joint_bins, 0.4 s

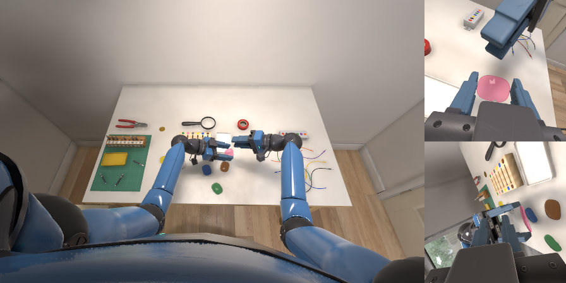R joints 0 12 80 63 -82 10, 547 -22 966, 15 88 -45, -15 -43 -89, 22. L joints -2 8 75 65 -73 -83, 523 5 910, 21 -87 -44, -95 -28 10, 55. Torso joints 776. Camera 98 11 1686, 52 8 -85, 16 -99 0

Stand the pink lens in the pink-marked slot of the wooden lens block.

116 132 106 129 134 96 59 158 130 109 165 107 104 144 128
